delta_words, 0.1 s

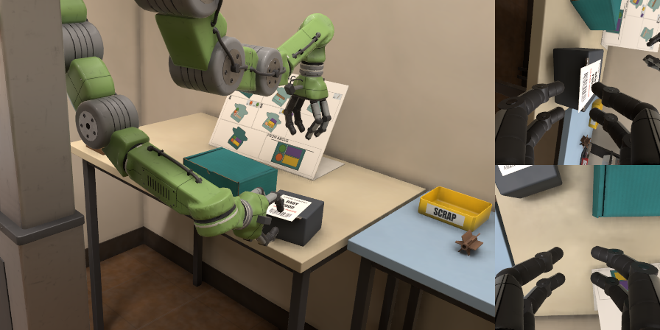R 175 434 1338, 0 100 0, -72 0 69, 33, tips 19 -24 146, 18 24 147, -18 24 147, -18 -24 146. L 76 540 1043, 44 43 79, 19 -90 39, 32, tips 18 24 147, 18 -24 147, -18 -24 147, -18 24 147. Base. Camera 1427, 2 37 93, 100 -5 0

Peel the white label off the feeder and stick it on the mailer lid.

R right 0 open 1t500500500i500500500m500500500r500500500 L down 7 away 2 cw 1 tipleft 1 open 1t500500500i500500500m500500500r500500500 B500500500
